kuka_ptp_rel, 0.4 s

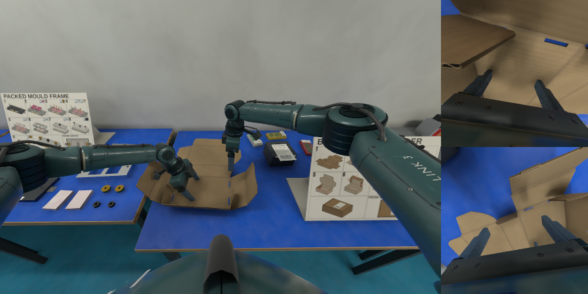R joints 91 8 -107 58 103 -79 -32, 554 -49 113, -6 0 -100, -98 19 6, 110. L joints 79 37 -107 88 102 -50 -52, 474 112 17, -3 -39 -92, 100 -7 0, 90. Torso joints 387. Base. Head 0 40. Camera 111 0 544, 77 0 -64, 0 -100 0

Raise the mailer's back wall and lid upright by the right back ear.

R: PTP_REL {A1 -2.76, A2 0.02, A3 -3.65, A4 1.42, A5 -2.85, A6 7.05, A7 -4.11}
L: PTP_REL {A1 0.05, A2 0.01, A3 0.00, A4 0.05, A5 0.00, A6 -0.03, A7 0.04}
L: GRIP(90.0)
